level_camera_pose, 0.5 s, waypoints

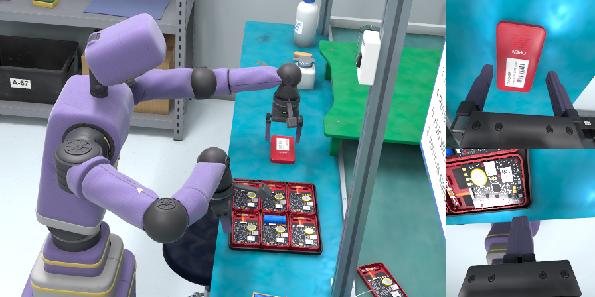R 63 1075 1248, 21 98 0, -3 0 -100, 0. L 212 1078 1622, 0 100 -7, -100 0 6, 68. Camera 1878, 3 57 82, 100 -5 0
R516769562521598500497500400000 L553770656500600493400500506068

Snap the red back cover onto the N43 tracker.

R516776562521598499496500400000 L554776657500600493400500507068
